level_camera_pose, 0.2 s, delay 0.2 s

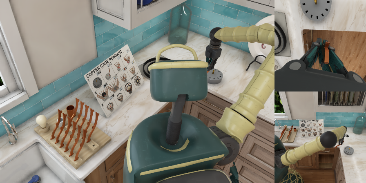R 480 946 1310, 2 100 1, 57 -1 -82, 5. Base. Camera 1143, 1 66 75, 100 -1 0
R620737578502600501557499418005 B500500500

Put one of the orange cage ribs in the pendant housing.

R644737598504600502552500415000
